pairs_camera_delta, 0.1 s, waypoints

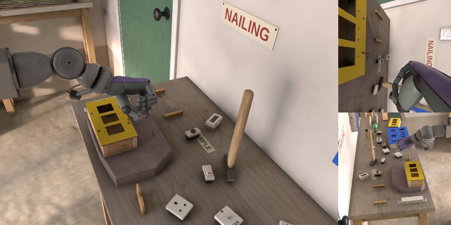R -49 13 685, 55 83 9, 61 -48 63, 0, tips 18 42 102, 20 52 102, 7 35 80, -8 30 73, -18 31 65. Base. Camera 601, 3 -79 -62

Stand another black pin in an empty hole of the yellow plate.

position x=-3 y=+11 z=+11 rotation rx=-8.9 ry=+5.2 rz=-9.3 thumb thumb_x=+0 thumb_y=+2 thumb_z=-1 index index_x=+0 index_y=-3 index_z=-2 middle middle_x=+0 middle_y=+0 middle_z=+0 ring ring_x=+0 ring_y=+0 ring_z=-1 little little_x=+0 little_y=+0 little_z=+0 | base forward=+0 left=+0 turn_left=+0.0
